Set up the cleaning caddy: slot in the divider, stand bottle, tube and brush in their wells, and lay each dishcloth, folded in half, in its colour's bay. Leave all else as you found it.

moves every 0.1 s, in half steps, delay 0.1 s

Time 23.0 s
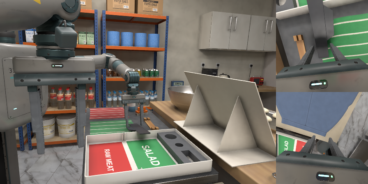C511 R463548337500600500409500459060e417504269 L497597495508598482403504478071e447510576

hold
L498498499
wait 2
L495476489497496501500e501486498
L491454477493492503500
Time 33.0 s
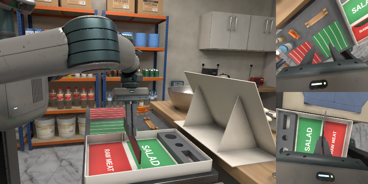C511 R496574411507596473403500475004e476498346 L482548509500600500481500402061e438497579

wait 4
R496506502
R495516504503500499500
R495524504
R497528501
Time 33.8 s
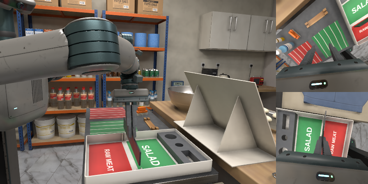C511 R496576412507596474403500475004e476498347 L482548509500600500481500402061e438497579

R499524494
R499518490
R499514490498498499500
R497512493494498498500
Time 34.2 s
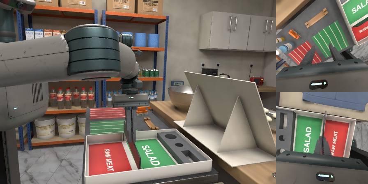C511 R496580411507596474403500475004e476501346 L482548509500600500481500402061e438497579

R498514496492500497500
R498516496491500496500
R498524499492500497500
R497530501494500498500
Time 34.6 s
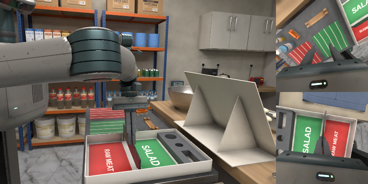C511 R495583411508595471403500475004e477502348 L482548509500600499481500402061e438497579

R497532501496500499500
R497530501
R498524499
R498516499
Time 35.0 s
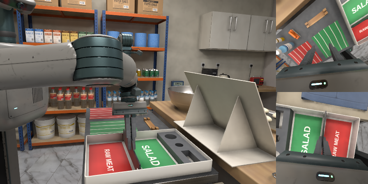C511 R495588412508594468403500475004e477505351 L482548509500600500481500402061e438497579

R498508499
hold
hold
R497502498502500501517
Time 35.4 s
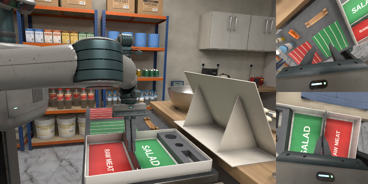C511 R496590412509594468403500475004e478507351 L482548509500600500481500402061e438497579

hold
hold
R497498501
R497492501501500498500
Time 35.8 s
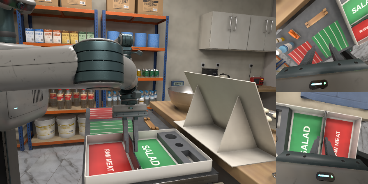C511 R496590411508594468403500475021e478507351 L482548509500600500481500402061e438497579

R497468501
R498438499e494456498
R498402496
R494378491500500500503 L498498503
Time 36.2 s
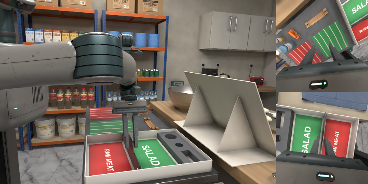C511 R496584412509594468403501475021e477504351 L482548509500600500481500402061e438497579

R485374468503498502500 L501500527500504500500
R474384445507496504506 L506504559500508500503
R462414413511494505500 L509508595500514500500
R452442391513494506505 L513510619503518499503
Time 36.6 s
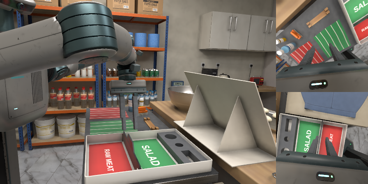C511 R493565406508595471404500474030e474492345 L483549515500600499479499402064e435500581

R445464377514492507500e443490350 L514512634503520499500
R443474372514492507506 L516514640503520499503
R443476372514492507500 L513514643502520501500
R442478373514492507505 L513514643503520499500
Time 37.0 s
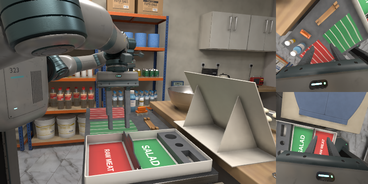C511 R485558387506598480405500469041e465489320 L486551536500600499468499405070e424511586

R442476373514492507500 L513514643503520499500
R442476373514492507506 L514512641503520499505
R443476372514492507500e381520371 L515512637503520499500e477528502
R442476373514492507505 L514512627503518499500
